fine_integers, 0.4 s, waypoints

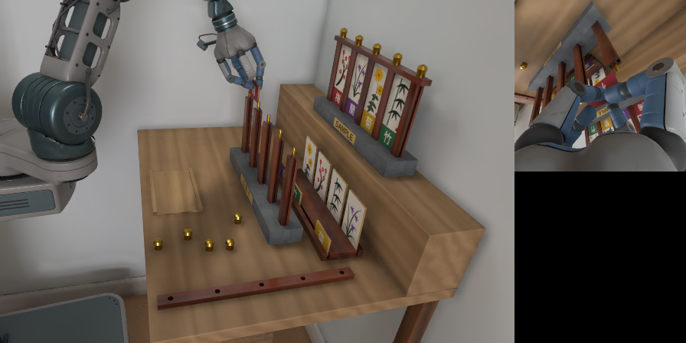R 628 78 257, 41 -14 -90, 91 -3 42, 0, tips 0 2 151, 21 0 125, 0 19 162, -21 0 125. Base. Camera 250 -878 595, 35 79 -50, 93 -36 9
62789,7822,25726,19924,18693,2899,0,0,244,15076,2127,0,12489,0,1940,16161,-2093,0,12477,0,0,0

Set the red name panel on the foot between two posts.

62685,7797,12390,19917,18500,3016,21,0,477,14895,2147,0,12504,0,1192,15878,-2083,0,12492,-2,0,-2
